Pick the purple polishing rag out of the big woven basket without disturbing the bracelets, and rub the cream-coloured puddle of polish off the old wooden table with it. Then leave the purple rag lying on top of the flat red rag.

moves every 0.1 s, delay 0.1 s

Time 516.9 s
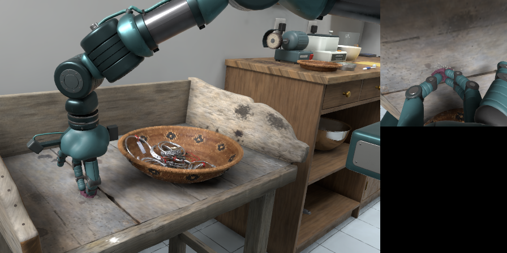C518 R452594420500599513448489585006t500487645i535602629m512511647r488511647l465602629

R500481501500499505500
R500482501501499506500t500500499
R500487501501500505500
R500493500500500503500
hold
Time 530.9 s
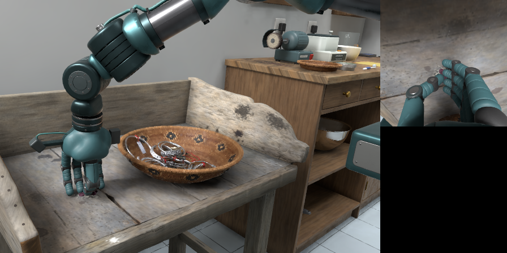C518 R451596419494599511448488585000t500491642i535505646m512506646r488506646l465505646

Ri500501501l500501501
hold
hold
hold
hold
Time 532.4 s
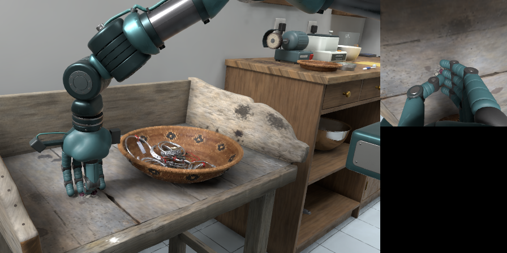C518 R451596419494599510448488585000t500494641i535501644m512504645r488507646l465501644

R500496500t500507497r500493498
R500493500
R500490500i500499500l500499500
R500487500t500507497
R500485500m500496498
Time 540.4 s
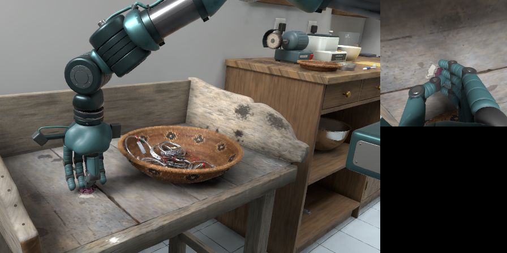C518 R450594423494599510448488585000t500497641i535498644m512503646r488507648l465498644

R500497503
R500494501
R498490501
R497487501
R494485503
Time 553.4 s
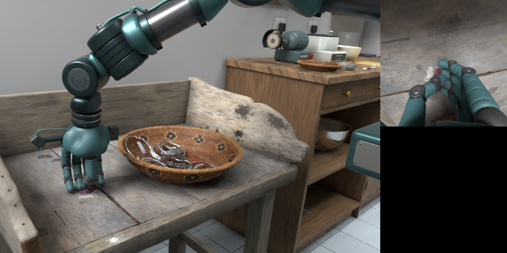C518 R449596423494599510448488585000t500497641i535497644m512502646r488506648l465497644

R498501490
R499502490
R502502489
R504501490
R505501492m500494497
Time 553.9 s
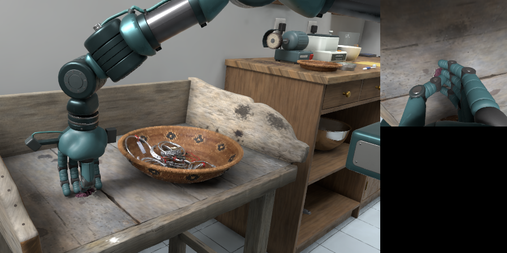C518 R449595418494599510448488585000t500498641i535497644m512502647r488507648l465497644

R506502495
R506502499
R505502503
R503501506
R500501507
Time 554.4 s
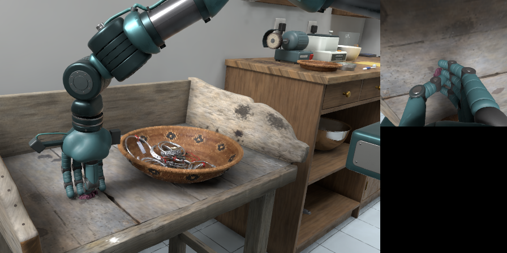C518 R451595418494599510448488585000t500498641i535497644m512502646r488506648l465497644

R497501507
R494501505
R493502503
R493501500
R494501497
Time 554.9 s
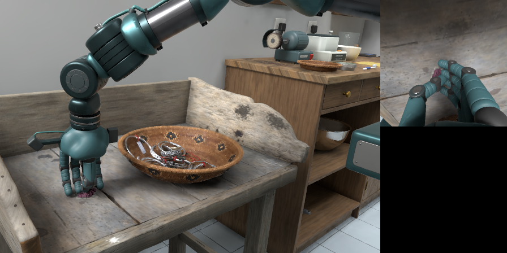C518 R449596420494599510448488585000t500498641i535497644m512502646r488506648l465497644

R495502494
R498501493
R501501493
R504501494
R505501496i500499500l500499500
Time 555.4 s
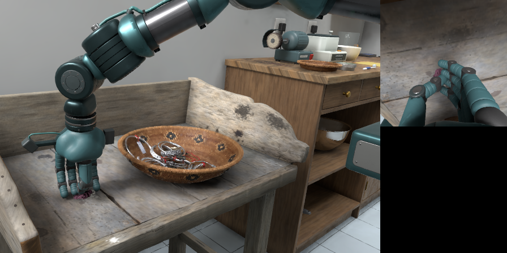C518 R448595417494599510448488585000t500498641i535497644m512502646r488506648l465497644

R507502498
R507501501
R507501503r500490496
R505502505
R502502507
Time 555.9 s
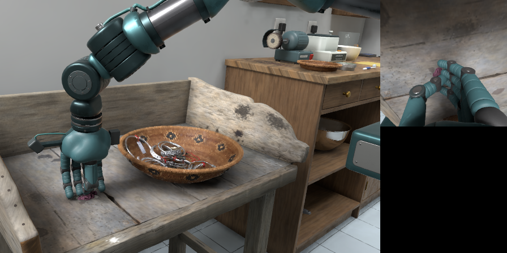C518 R451596417493599510448488585000t500498641i535496644m512502646r488506648l465496644

R500501508
R497501507
R495501506
R493501503
R493501500
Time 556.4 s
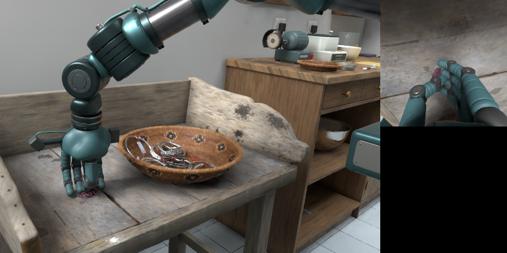C518 R449595420494599510448488585000t500498641i535496644m512502646r488506648l465496644

R494502496
R495502495
R498501493
R501501493
R503501494
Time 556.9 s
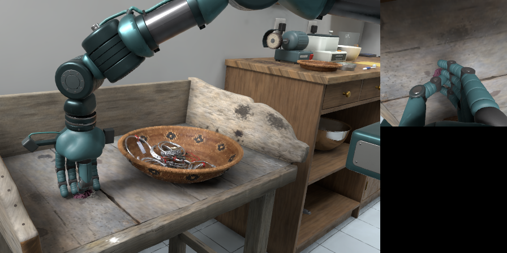C518 R448595417494599510448488585000t500498641i535496644m512502646r488506648l465496644

R505501496
R507502498t500507497
R507502501
R505501504
R504501505
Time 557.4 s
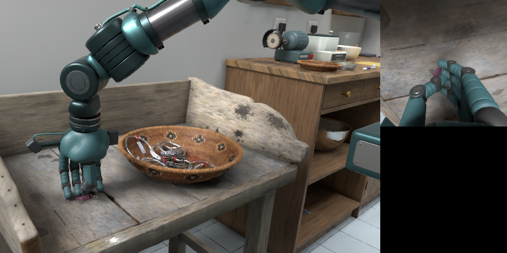C518 R450595417493599510448488585000t500498641i535496644m512502646r488506648l465496644

R501502506
R499502506
R498501505r500490496
R497501503
R496501501
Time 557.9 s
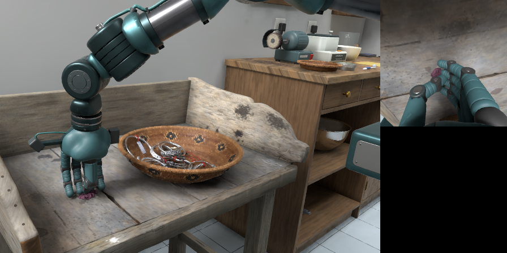C518 R450596419494599510448488585000t500498641i535496644m512502646r488503647l465496644

R496501500
R496501500
R496502500
R497502501
R499501502
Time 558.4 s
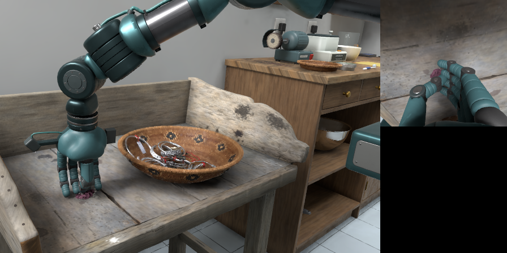C518 R448596419494599510448488585000t500498641i535496644m512502646r488503647l465496644

R499501504
R498501505
hold
hold
hold
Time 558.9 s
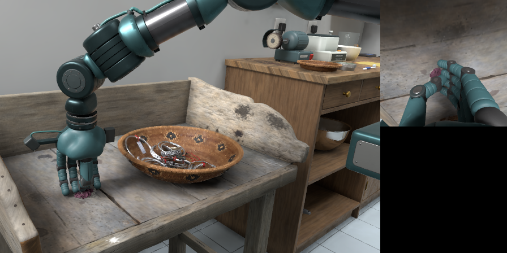C518 R448596420494599510448488585000t500498641i535496644m512502646r488503647l465496644

R499501503
R498501505
R496501507
R494501509
R493501511
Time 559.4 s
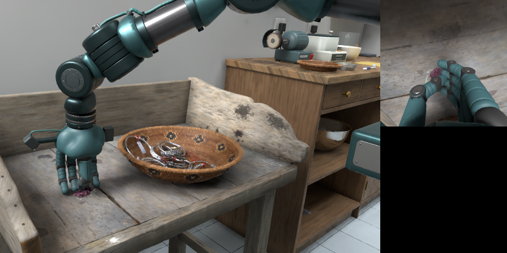C518 R446596423494599510448488585000t500498641i535496644m512502646r488503647l465496644

R494501511
R494501510
R495501509
R496500507
R497499505
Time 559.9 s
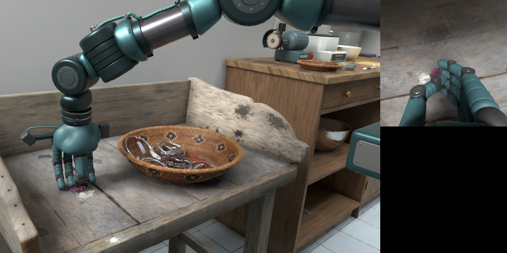C518 R443596427494599510448488585000t500498641i535496644m512502646r488503647l465496644

R498497502
R499494500
R500490500
R500488500
R500487500
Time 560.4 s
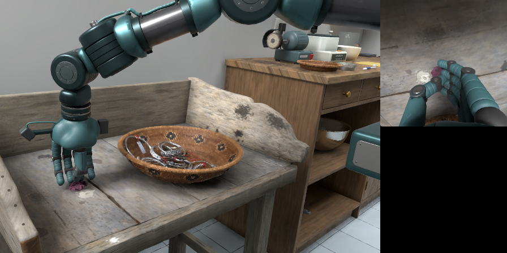C518 R443592427494599510448488585000t500498641i535496644m512502647r488503647l465496644

R500488500
R500489500
R500491500
hold
hold
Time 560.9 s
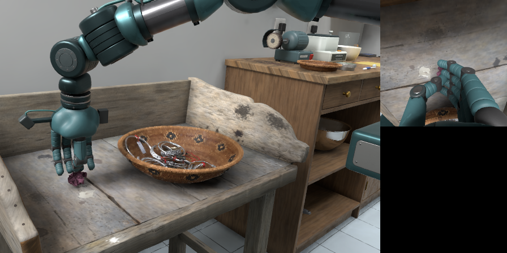C518 R443587427493599510448488585000t500498641i535496644m512502647r488503647l465496644

hold
hold
hold
hold
hold
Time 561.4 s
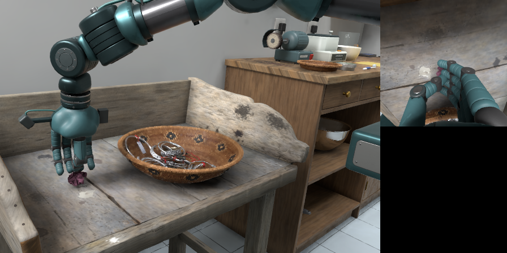C518 R443587427494599510448488585000t500498641i535496644m512502647r488503647l465496644

hold
hold
hold
hold
R503500496
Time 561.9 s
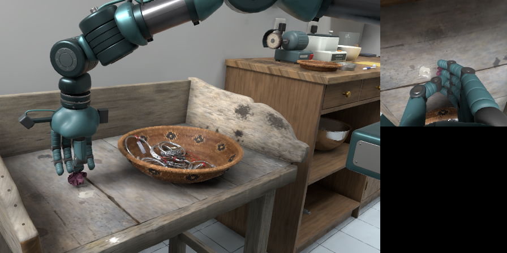C518 R443587427494599510448488585000t500498641i535496644m512502647r488503647l465496644

R507500492
R511501487
R513503485
R513507484
R511510487
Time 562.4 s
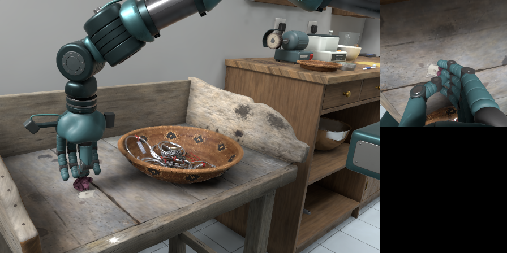C518 R448589421493599510448488585000t500498641i535496644m512502647r488503647l465496644

R506513492
R502514498
R500512501m500493497
R500507502i500499500l500499500
R498502501
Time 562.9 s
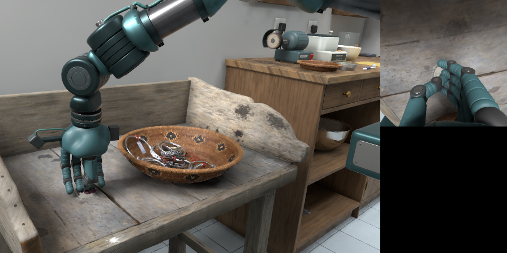C518 R450595420494599510448488585000t500499641i535496644m512503647r488502647l465496644

R497501499
R496501499
R496501500
R496500501
R496500502
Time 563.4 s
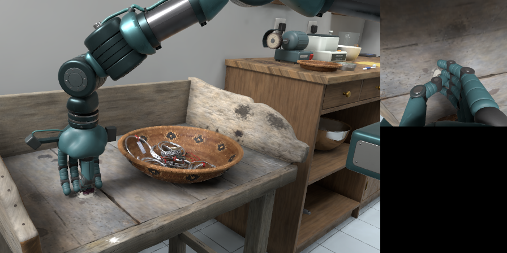C518 R448595420494599510448488585000t500499641i535496644m512503647r488502647l465496644

R497500503
R498500504
R500500504
R501500504
R502500504t500506497
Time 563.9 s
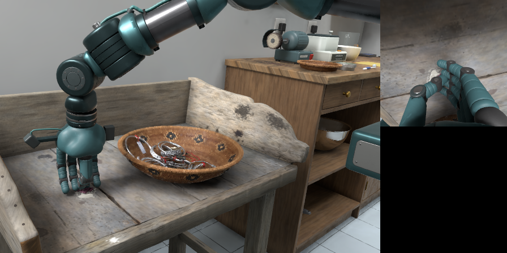C518 R447595421494599510448488585000t500499641i535496644m512503647r488502647l465496644

R503500504
R503500503r500493497
R504500502
R505500501
R505500500
